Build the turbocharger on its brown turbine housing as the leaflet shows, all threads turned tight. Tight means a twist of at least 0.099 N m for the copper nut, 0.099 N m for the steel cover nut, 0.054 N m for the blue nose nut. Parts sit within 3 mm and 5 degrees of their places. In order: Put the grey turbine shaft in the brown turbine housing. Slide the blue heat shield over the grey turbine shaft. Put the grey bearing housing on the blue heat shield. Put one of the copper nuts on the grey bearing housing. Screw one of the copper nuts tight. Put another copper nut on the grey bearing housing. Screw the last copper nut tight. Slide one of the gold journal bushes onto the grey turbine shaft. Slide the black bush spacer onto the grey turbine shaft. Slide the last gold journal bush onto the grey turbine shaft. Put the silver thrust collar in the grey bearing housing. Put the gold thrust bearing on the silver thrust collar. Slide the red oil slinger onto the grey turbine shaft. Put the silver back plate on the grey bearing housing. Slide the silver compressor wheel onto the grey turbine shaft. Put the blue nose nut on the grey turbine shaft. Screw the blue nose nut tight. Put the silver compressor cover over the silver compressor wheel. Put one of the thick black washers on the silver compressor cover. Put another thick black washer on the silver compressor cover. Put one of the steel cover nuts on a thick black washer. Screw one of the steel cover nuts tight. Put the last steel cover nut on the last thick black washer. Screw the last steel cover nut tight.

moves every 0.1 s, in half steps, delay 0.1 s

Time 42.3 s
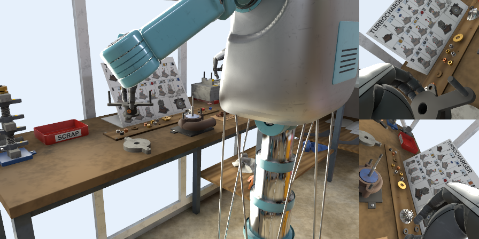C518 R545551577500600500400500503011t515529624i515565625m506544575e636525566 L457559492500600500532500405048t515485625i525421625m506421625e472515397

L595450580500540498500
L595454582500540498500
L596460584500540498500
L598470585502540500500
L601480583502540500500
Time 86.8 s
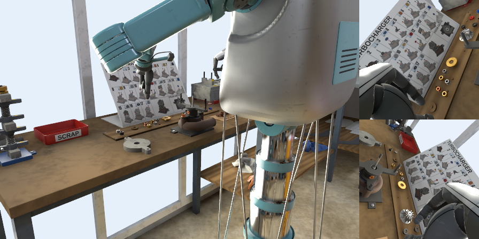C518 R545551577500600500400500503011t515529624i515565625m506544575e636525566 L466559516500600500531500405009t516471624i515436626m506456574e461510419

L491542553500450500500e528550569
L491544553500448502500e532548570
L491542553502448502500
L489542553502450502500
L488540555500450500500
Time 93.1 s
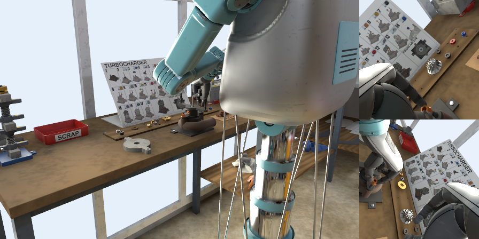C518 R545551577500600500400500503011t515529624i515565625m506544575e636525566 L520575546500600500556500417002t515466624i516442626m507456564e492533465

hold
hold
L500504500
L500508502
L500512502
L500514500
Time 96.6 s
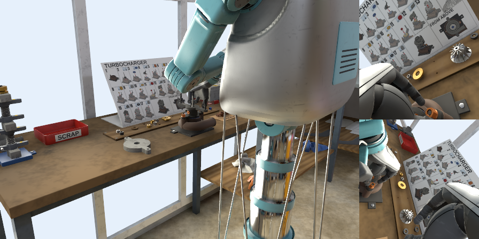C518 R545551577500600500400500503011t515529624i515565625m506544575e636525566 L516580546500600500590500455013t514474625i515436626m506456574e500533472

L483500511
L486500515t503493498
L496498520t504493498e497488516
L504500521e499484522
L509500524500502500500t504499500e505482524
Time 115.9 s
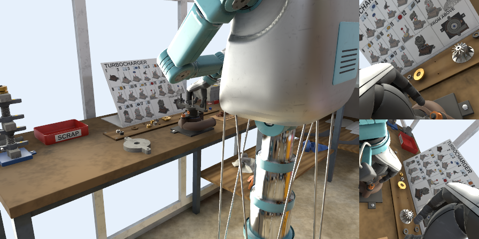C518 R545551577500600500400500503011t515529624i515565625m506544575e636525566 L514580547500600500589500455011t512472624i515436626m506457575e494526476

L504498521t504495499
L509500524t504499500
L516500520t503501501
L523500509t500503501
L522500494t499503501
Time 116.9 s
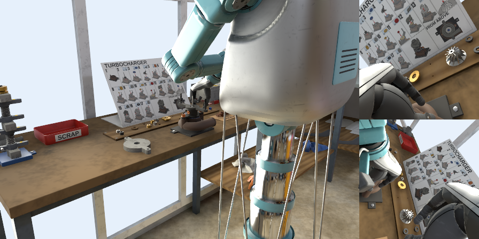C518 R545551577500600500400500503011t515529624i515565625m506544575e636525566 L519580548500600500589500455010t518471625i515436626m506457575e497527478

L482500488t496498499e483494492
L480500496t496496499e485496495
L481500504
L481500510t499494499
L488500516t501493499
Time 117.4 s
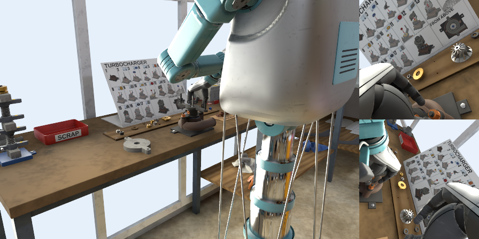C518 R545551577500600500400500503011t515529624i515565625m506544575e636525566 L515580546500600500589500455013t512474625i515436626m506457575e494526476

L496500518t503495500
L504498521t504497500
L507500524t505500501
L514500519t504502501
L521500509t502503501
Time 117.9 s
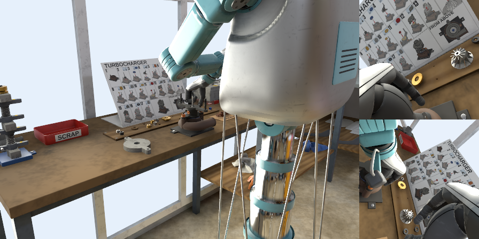C518 R545551577500600500400500503011t515529624i515565625m506544575e636525566 L514580551500600500589500455005t514466624i515436626m506457575e496525479

L522500494t500503500
L514500483
L509500475
L508500473
L507502477500496500500
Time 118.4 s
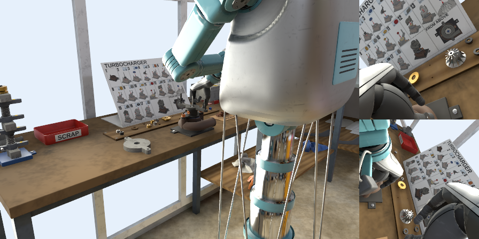C518 R545551577500600500400500503011t515529624i515565625m506544575e636525566 L519580549500600500589500455008t518469624i515436626m506457575e498526479

L505504487500488500500t497501500
L503504497498484500500t499500500
L504504501498482500500
L502504498500486500500
hold
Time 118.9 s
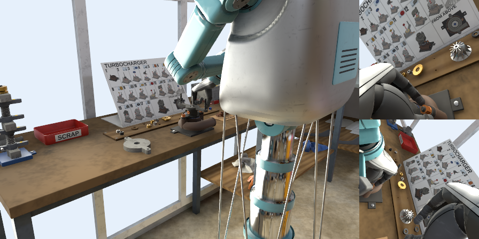C518 R545551577500600500400500503011t515529624i515565625m506544575e636525566 L520581546500600499594500465009t515470624i515436626m506457575e500528478

L500500500500498500500
hold
hold
hold
L498500500500496500500t500501500
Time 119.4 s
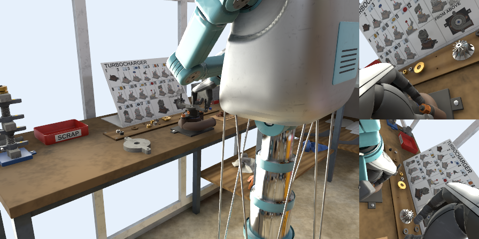C518 R545551577500600500400500503011t515529624i515565625m506544575e636525566 L520581546500600499595500468009t515470624i515436626m506457575e501528478

L498500502502490500500e505494507
L500500502502488500500
L500500500500490500500e504492511
L500500500500494500500
hold
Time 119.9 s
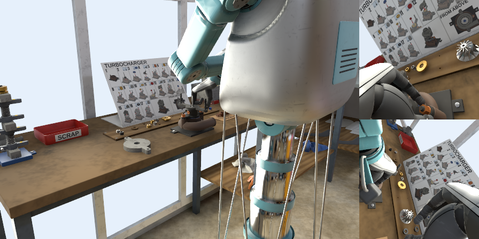C518 R545551577500600500400500503011t515529624i515565625m506544575e636525566 L520581546500600500597500475010t515471624i515436626m506457575e502527480

hold
Lt500497500i500505500
Lt500495500i501507500
Li501507500
Lt500496500i501506500
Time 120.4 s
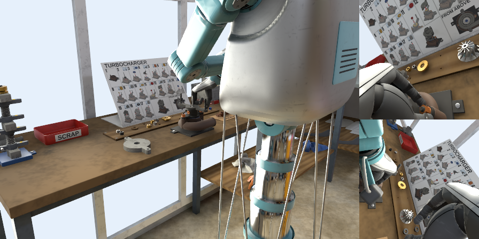C518 R545551577500600500400500503011t515529624i515565625m506544575e636525566 L520581546500600501597500476004t515468624i516440626m506457575e502527480

Lt500496500i500502499
Lt501494498i502510496m500500499
Lt502480492i504524489m500500497
Lt504468484i507536480
L502500498500502500500t505465482i507538478m500500497
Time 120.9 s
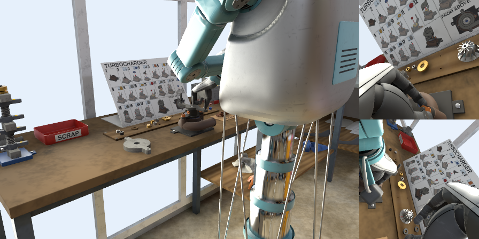C518 R545551577500600500400500503011t515529624i515565625m506544575e636525566 L520581546500600500597500476000t515465624i518442626m506457573e502527480

L502500498500516500500m500500497
L500500498498530500500m500500497
L500498498498536500500m500500497
L500498498500538500500t505467483m500500497
L500500498500540498500
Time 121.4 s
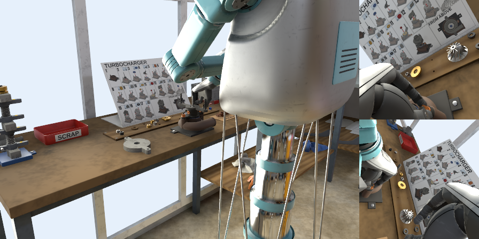C518 R545551577500600500400500503011t515529624i515565625m506544575e636525566 L520581546499600500590501456000t516464624i516442626m506457569e498526478

L500500500498540498500t502470485i507535481m500500497e460486485
L500500500498540500500t501476490i506529486m500500497
L502500500500536500500t499479491i505526488m500500497
L502498500500522498500t499475489i506530485m500499497
Lt500471486i507533482
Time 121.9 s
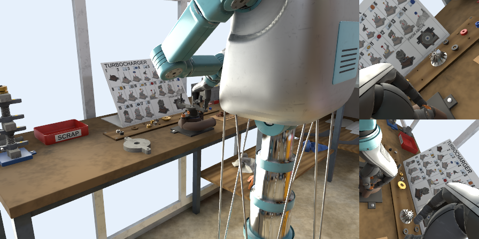C518 R545551577500600500400500503011t515529624i515565625m506544575e636525566 L520581546499600500570501428000t518464624i516442626m506456564e489524474

L502500500500502500500t500468484i508536479
Lt500467483i508538478
L502500500500502500500
L502500500500512500500
L502500498500520500500
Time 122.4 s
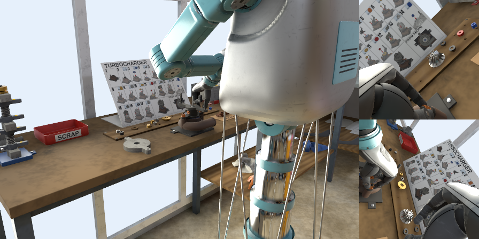C518 R545551577500600500400500503011t515529624i515565625m506544575e636525566 L520581546499600500567501426000t518464624i516443626m506455563e487523474

L502500498500516498500
hold
hold
L502500500498516500500t498468483i508538477
L502500500498528500500e475482495
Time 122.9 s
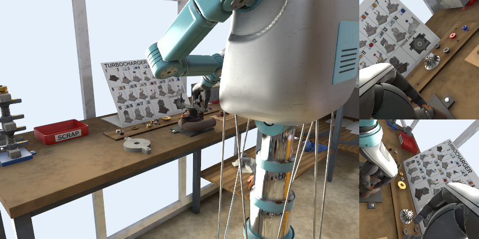C518 R545551577500600500400500503011t515529624i515565625m506544575e636525566 L520581546500600500557500418000t519464623i516443626m506455563e484522472

L502500500500522500500
hold
hold
L502500500500514498500
L502500500500524498500
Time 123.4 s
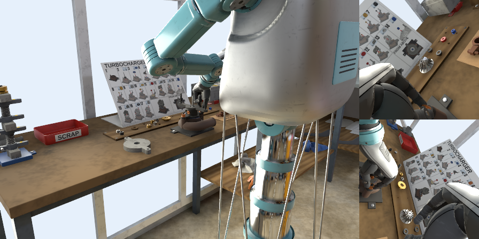C518 R545551577500600500400500503011t515529624i515565625m506544575e636525566 L520581546499600501548501412000t519464623i516443626m506455563e482520472

L500500498500518500500
L493500496
Lt503472485i506530481
hold
Lt498508503i498490502m500501508
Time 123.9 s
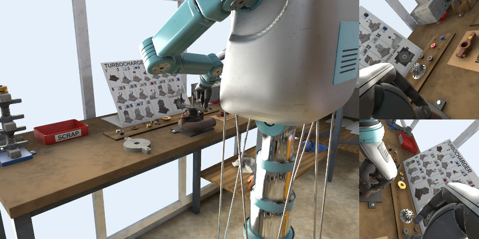C518 R545551577500600500400500503011t515529624i515565625m506544575e636525566 L522581547501600501537501407000t517458622i518450624m506455563e480519471

Lt498514503i498484502
hold
Li497485502m500500503
Li497485502m500500502
Lt500501500i499495500m500500502
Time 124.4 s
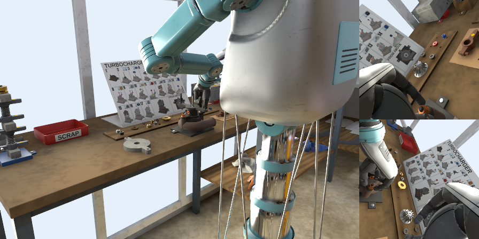C518 R545551577500600500400500503011t515529624i515565625m506544575e636525566 L520581546500600501538501407010t515471624i515435625m506457571e479519470

L500500500500498500500i500501500m500500502
L500500500500490500500m500500502
L500500500500482500500
L500500500500474500500
L500500500500470500500
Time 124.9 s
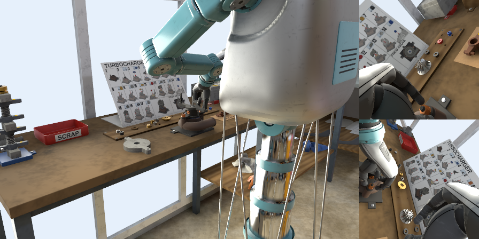C518 R545551577500600500400500503011t515529624i515565625m506544575e636525566 L520581546500600501549500413011t515472624i515434625m506457574e482521471

L500500500500472500500
L500500500500478502500
L500500500500488502500e508500510
L500500500500496500500
hold
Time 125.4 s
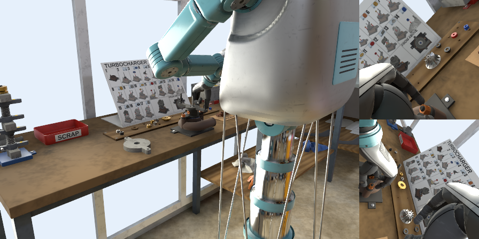C518 R545551577500600500400500503011t515529624i515565625m506544575e636525566 L520581546500600500562501422011t515472624i515434625m506457574e485522473

L500500500
L500500500500498500500
L500500500500488500500t500495499i501505499
L500500500500478500500t500499500i500501500
L500500500498474500500t500494499i500506499
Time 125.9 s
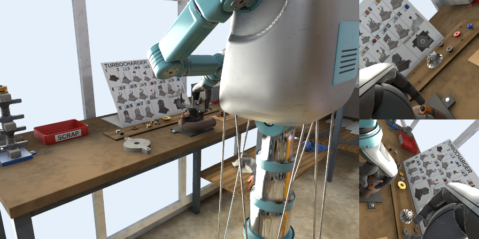C518 R545551577500600500400500503011t515529624i515565625m506544575e636525566 L520581546500600500567500426008t515470624i516437625m506457574e486523473

L500502500498476500500t499501500i499499500
L500502498500484500500t500501500
hold
hold
Lt500498500i500501500
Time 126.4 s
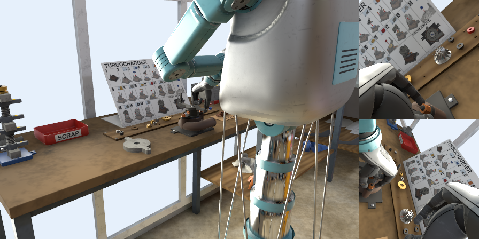C518 R545551577500600500400500503011t515529624i515565625m506544575e636525566 L520581546500600500577500436009t515470624i515436625m506456574e490525475

Lt500496500i501504500
hold
Lt500496500i500504500
Lt500497500i500499500
Lt500497500
Lt500495498i501507498
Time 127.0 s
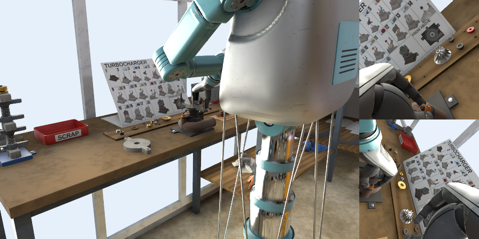C518 R545551577500600500400500503011t515529624i515565625m506544575e636525566 L520581546500600500577500436003t515466624i516439625m506456574e490525475

Lt502481492i503521492m500500497
Lt504469485i506532484
Lt504466482i507534481m500500497
L500498500500502500500t504467483i507533482m500500497
L502498500500512500500m500500497
L500500500500524500500m500500497
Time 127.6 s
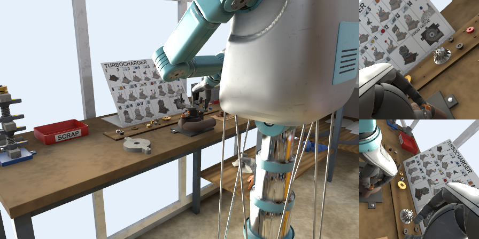C518 R545551577500600500400500503011t515529624i515565625m506544575e636525566 L520581546500600500576500435000t515463623i516442625m506456570e490525475

L500500500500530500500m500500497
L500500500500530500500e473482492
L502500500498530500500m500500497
L502500502498532500500
L502500500500532500500m500500497
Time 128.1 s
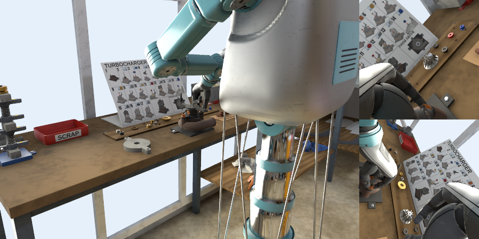C518 R545551577500600500400500503011t515529624i515565625m506544575e636525566 L520581546500600499556500417000t518463623i516442625m507456566e484521473

L502498500500528498500
L503500503500518498500
Lt498468483i507533481m500499499
hold
hold
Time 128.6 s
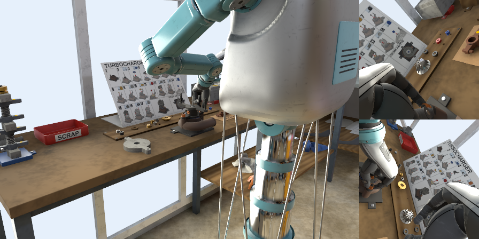C518 R545551577500600500400500503011t515529624i515565625m506544575e636525566 L519581546500600500542500409000t520463623i516442625m507455563e480519470

L504498501500492500500
L504496501500488500500
L503496503500504500500
L503496503500524498500
L504496501500522498500t497468483i507534481
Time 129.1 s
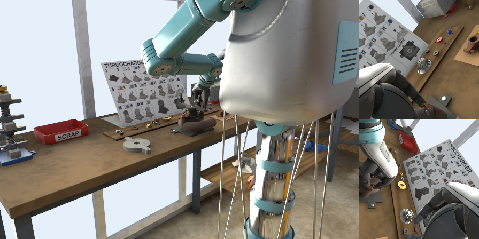C518 R545551577500600500400500503011t515529624i515565625m506544575e636525566 L519581546499600499541500409000t519463623i516442625m507455563e481520471

hold
hold
hold
hold
L503496503500510500500
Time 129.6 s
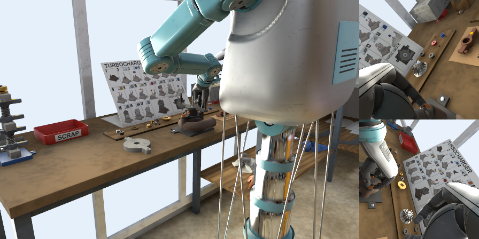C518 R545551577500600500400500503011t515529624i515565625m506544575e636525566 L519581546500600500535500406000t519463623i516442625m507455563e479519470

L503496503500520500500e485484501
L504496501500524498500
L504496501500522498500t496468484i507535480
L504496501500514500500
hold
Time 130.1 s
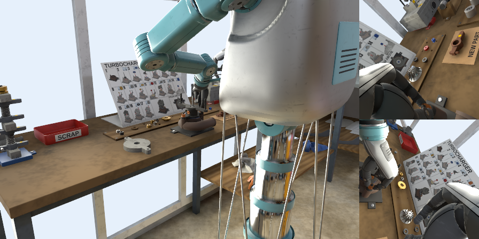C518 R545551577500600500400500503011t515529624i515565625m506544575e636525566 L519581546500600500520500402000t519463623i516442625m507455563e476516469

hold
L504496501500512498500
L504496501500522498500
L504496501500518498500t495468483i507535479
hold
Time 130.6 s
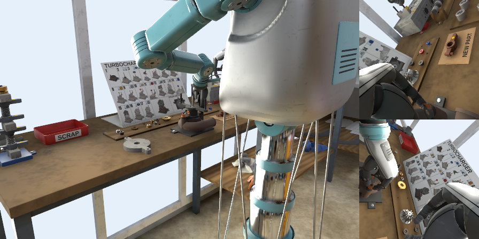C518 R545551577500600500400500503011t515529624i515565625m506544575e636525566 L519581546500600500510500401000t520463623i516442625m507455563e474514468

L504496501500502500500
hold
Lt493469483
L504496501500500498500
L504496501500490498500
L504496501500482500500
L504496501500496500500
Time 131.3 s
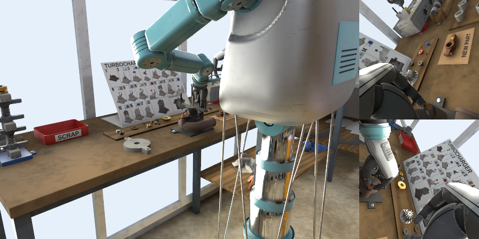C518 R545551577500600500400500503011t515529624i515565625m506544575e636525566 L519581546500600500512500401000t518463623i516441625m507455563e474515468

L504496501500516500500e491484504
L502496500500516500500
hold
hold
L502498500500486500500t498476490i506528486
